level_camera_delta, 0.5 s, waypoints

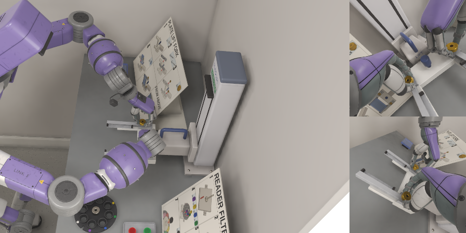R 39 1122 779, -1 100 -1, -3 1 100, 15, tips 12 32 123, 24 63 125, 6 61 123, -10 40 63. L 30 1121 918, 0 100 0, -100 0 7, 15, tips 17 -31 123, 24 -61 125, 5 -62 124, -10 -40 63. Base. Camera 2026, 10 76 65, 99 -14 0

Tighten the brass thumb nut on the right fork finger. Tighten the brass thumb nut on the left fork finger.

R499499502501604498486t506514496i498492498m500496500r500501495 L501500501500605500485t497490497i499504499m500505499r500499495 B500500500
